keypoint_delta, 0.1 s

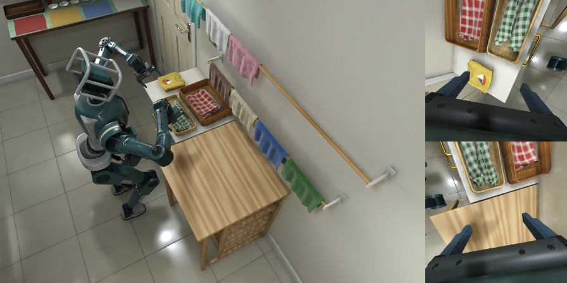R -150 1297 1062, 38 90 20, 79 -43 43, 110. L -344 1298 1420, 38 89 23, -76 45 -47, 110. Base. Camera 1510, 3 81 59, 100 -3 0

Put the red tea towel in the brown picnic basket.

done
